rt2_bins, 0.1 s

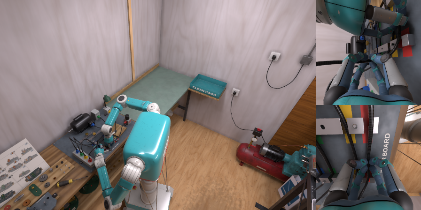R 387 -84 884, 1 0 -100, -43 90 0, 9, tips 0 -11 123, 11 0 123, 0 11 124, -11 0 123. L 446 -9 944, 54 -80 -26, -75 -32 -57, 9, tips 0 11 123, 10 0 122, 0 -11 122, -12 0 123. Base. Camera -221 782 2226, 16 -74 -65, -97 -24 4

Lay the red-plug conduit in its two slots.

0 128 128 128 128 128 129 255 128 128 128 128 128 128 128 128 128 128 128 128 124 130 127 129 126 131 255 128 128 128 128 128 128 128 128 128 128 128 128 128 128 128
